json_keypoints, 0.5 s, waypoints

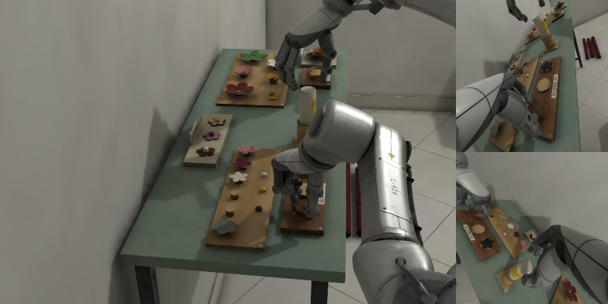R 496 -196 154, 0 0 -100, 92 39 0, 50, tips 13 18 134, 25 84 136, 6 84 135, -11 85 131. L 503 77 31, 3 2 -100, -59 81 0, 13, tips 16 -30 122, 18 -71 123, 7 -48 73, -11 -45 65. Camera 488 929 645, 14 -85 -51, -99 -13 -5
{"right": {"points": [495.9, -196.2, 274.2, 464.2, -209.8, 154.1, 528.5, -182.8, 154.3], "thumb": [13.2, 17.8, 134.3], "index": [24.7, 83.6, 135.8], "middle": [6.4, 84.0, 135.2], "ring": [-11.2, 84.5, 131.4]}, "left": {"points": [499.8, 74.8, 150.8, 493.3, 90.4, 30.8, 512.6, 63.7, 30.8], "thumb": [16.4, -30.3, 121.9], "index": [17.7, -71.4, 123.5], "middle": [6.8, -47.7, 73.2], "ring": [-11.2, -45.2, 64.8]}}

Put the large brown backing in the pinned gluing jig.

{"right": {"points": [495.7, -196.3, 274.3, 463.8, -210.0, 154.2, 528.5, -182.8, 154.4], "thumb": [12.7, 17.6, 134.3], "index": [24.7, 83.8, 135.8], "middle": [6.4, 83.4, 134.9], "ring": [-11.3, 84.3, 131.3]}, "left": {"points": [499.4, 75.1, 146.0, 496.7, 85.4, 26.0, 508.5, 69.2, 26.0], "thumb": [15.4, -33.3, 121.9], "index": [18.1, -68.3, 122.3], "middle": [6.8, -47.7, 73.3], "ring": [-11.1, -45.2, 65.1]}}
